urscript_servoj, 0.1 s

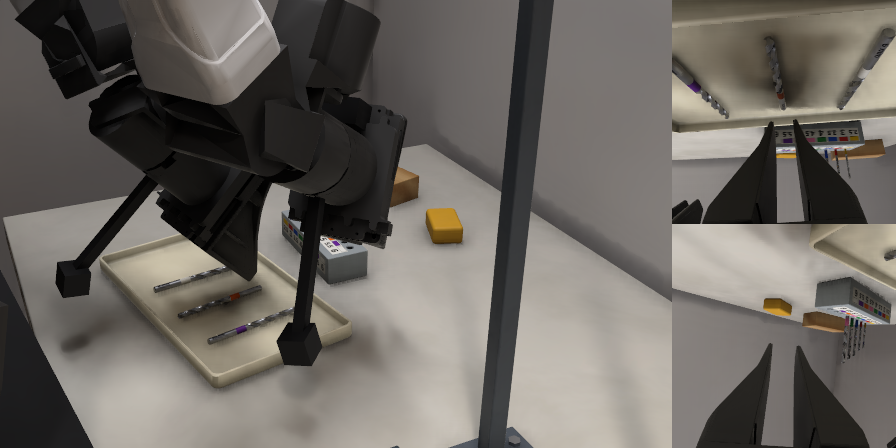R joints 24 16 142 -36 81 -7, 440 -106 87, 71 48 -51, -58 81 -3, 17. L joints 55 33 111 10 126 52, 366 -10 35, 68 5 -73, -9 100 -1, 14. Camera 84 -642 417, 46 77 -44, 86 -52 0
servoj([0.4243, 0.2775, 2.4727, -0.6326, 1.4205, -0.1266]) # right
rq_move(196) # right
servoj([0.9582, 0.5762, 1.9440, 0.1822, 2.1964, 0.9039]) # left
rq_move(206) # left

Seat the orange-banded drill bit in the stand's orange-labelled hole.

servoj([0.9582, 0.5788, 1.9440, 0.1788, 2.1966, 0.9040]) # left
